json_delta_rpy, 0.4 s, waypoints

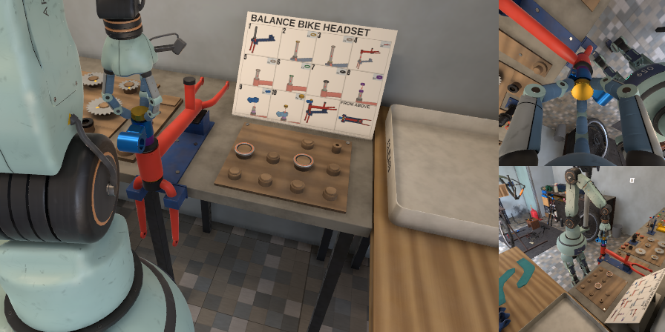R 275 123 217, 0 0 -100, -96 -28 0, 30, tips 0 -22 146, 20 12 146, -21 12 146. Base. Camera -195 -296 598, 70 28 -66, 40 -92 4

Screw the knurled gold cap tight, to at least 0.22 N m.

{"arm": {"rotation": {"roll": 0.2, "pitch": -0.1, "yaw": -18.3}, "grip": 0.10, "thumb": {"thumb_x": 0.0, "thumb_y": 8.5, "thumb_z": -3.4}, "index": {"index_x": -12.4, "index_y": -7.1, "index_z": -5.5}, "middle": {"middle_x": 14.6, "middle_y": -8.5, "middle_z": -5.6}}}
